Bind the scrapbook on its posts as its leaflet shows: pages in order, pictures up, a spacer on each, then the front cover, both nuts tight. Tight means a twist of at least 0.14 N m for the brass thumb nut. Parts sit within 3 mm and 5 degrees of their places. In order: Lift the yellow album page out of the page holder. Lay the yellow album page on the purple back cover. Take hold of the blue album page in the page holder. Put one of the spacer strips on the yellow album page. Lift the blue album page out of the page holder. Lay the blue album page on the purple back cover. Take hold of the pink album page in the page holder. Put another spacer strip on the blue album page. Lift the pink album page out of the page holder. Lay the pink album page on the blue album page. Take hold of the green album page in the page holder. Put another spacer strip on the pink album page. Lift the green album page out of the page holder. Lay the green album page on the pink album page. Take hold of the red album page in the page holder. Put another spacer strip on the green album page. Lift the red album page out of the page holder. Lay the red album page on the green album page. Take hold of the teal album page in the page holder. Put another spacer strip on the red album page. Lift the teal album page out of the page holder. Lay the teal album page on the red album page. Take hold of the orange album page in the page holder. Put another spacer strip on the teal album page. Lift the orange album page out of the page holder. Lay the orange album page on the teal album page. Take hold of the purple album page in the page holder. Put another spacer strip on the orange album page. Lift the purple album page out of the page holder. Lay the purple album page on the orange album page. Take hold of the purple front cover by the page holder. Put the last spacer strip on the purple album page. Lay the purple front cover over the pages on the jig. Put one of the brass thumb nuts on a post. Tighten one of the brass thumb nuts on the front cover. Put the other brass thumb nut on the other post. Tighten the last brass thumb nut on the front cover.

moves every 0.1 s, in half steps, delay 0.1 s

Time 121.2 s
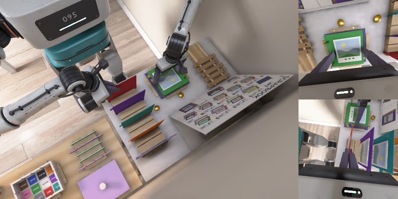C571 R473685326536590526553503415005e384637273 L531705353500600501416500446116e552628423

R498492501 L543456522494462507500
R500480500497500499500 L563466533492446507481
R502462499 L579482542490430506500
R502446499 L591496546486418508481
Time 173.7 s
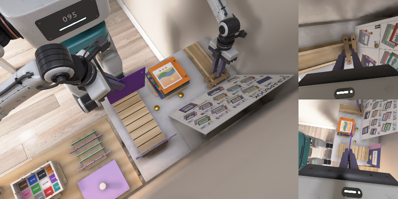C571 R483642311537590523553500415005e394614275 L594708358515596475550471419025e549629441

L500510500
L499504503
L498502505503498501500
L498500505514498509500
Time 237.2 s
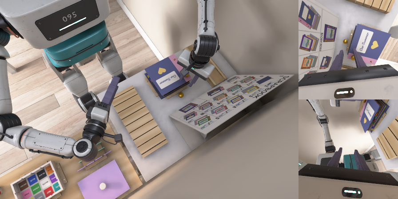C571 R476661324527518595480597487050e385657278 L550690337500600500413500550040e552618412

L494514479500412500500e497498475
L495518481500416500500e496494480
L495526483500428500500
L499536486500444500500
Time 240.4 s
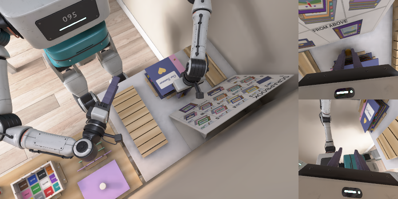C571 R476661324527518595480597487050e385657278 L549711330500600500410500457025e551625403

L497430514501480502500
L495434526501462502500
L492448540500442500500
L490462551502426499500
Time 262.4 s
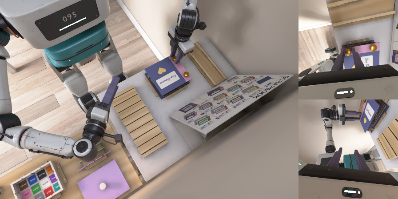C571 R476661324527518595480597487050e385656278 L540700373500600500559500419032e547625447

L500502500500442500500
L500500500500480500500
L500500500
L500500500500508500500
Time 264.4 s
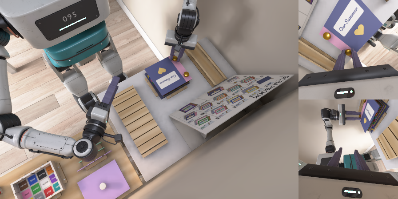C571 R476661324527518595480597487050e385656278 L540700373500600500404500529025e547624448

L500500500500618500500
L500500500500618500500
L500500500500618500500
L500500500500618500500
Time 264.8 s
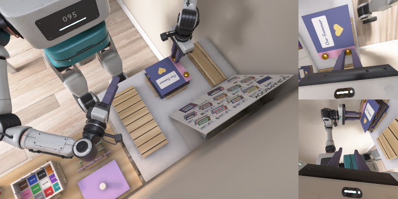C571 R476661324527518595480597487050e385656278 L540700373500600500463500593025e547624448

L500500500500618500500
L500500500500618500500e499494496
L500500500500618500500
L500500500500616500500
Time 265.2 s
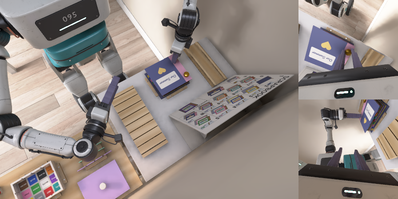C571 R476661324527518595480597487050e385656278 L540700373500600500549500587025e547624448

L500500500500610500500
L500500500500598500510
L500500500500560500507
hold
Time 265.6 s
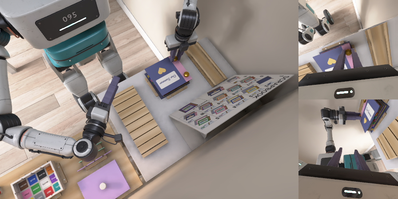C571 R476661324527518595480597487050e385656278 L540700373500600500597500524025e547624448

hold
L500500500500500500500
hold
hold
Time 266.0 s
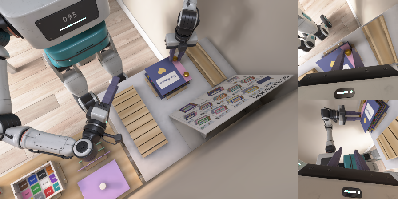C571 R476661324527518595480597487050e385656278 L540700373500600500599500515032e547625447

hold
L500500500500464500500
L500500500500424500500
L500500500500400500500e498494501
L500500500500390500500
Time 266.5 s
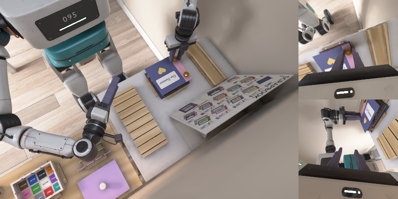C571 R476661324527518595480597487050e385656278 L540700373500600500591500542032e547625448

L500500500499384498500
L501500502500382500500
L500500500500382500500
L500500500500382500500
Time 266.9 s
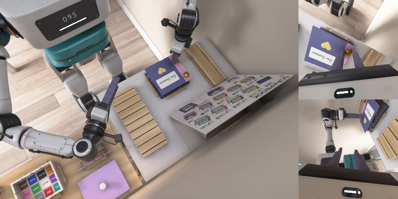C571 R476661324527518595480597487050e385656278 L540700373500600500528500596032e547625448

L500500500500382500500e499496498
L500500500500382500500
L499500498500382500500
L500500500501382502500
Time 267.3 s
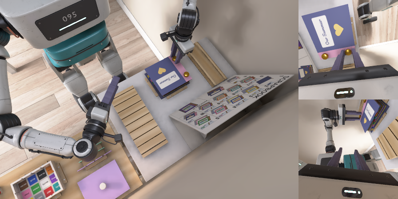C571 R476661324527518595480597487050e385656278 L540700373500600500443501582032e547624448

L500500500501382502500
L500500500500382500500e498494501
L500500500500382500500
L500498500500386500500
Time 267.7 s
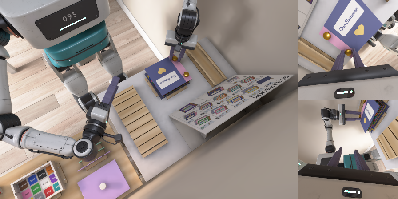C571 R476661324527518595480597487050e385656278 L540700373500600500400500507032e547624448

L499502503501396502500
L500500500500412500481
L500500500500448500500
hold
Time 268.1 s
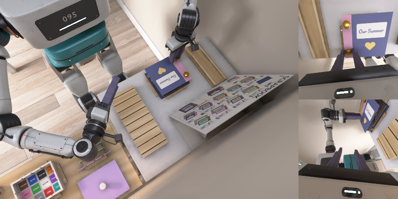C571 R476661324527518595480597487050e385656278 L540700373500600500424500435032e547624448

L500500500500498500500
hold
hold
L500500500500504500500
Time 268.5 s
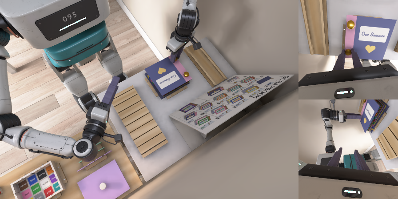C571 R476661324527518595480597487050e385656278 L540700373500600500429500429025e547625448

L500500500500528500500
L500500500500558500500
L500500500500584500500
L500500500500602500500e499494496
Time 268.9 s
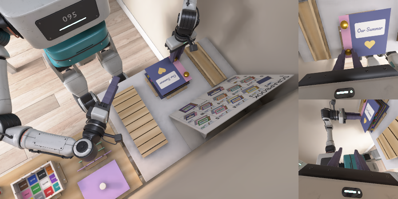C571 R476661324527518595480597487050e385656278 L540700373500600500411500454025e547625448

L500500500500610500500
L500500500500612500500
L500500500500612500500
L500500500500610500500
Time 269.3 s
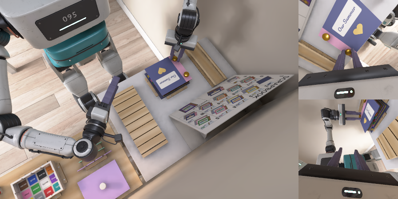C571 R476661324527518595480597487050e385656278 L540700373500600500406500533025e547624448

L500500500500610500500
L500500500500612500500
L500500500500612500500e498494501
L500500500500612500500
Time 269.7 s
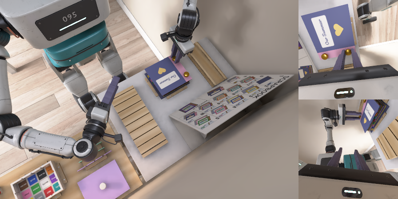C571 R476661324527518595480597487050e385656278 L540700373500600500462500592025e547625448

L500500500500612500500
L498500501500612500500
L498500501500612500500
L500500500500610500500
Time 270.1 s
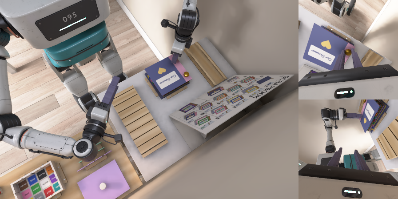C571 R476661323527518595480597487050e385656278 L540700373500600500543500590026e547624447

L500500500500596500500e499496498
L500500500500576500500
L500500500500544500500
hold
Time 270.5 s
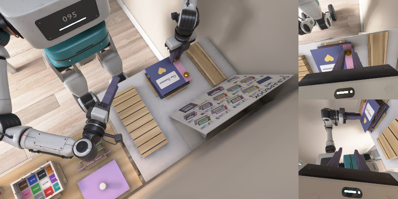C571 R476661324527518595480597487050e385656278 L540700373500600500588500548025e547624448

hold
L499500498500502500511
hold
hold
hold
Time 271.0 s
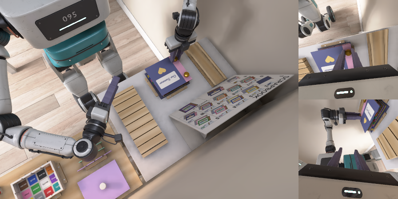C571 R476661324527518595480597487050e385656278 L540700373500600500589500546031e547624447

hold
hold
L501490502
L501480502500500500504
L510466503
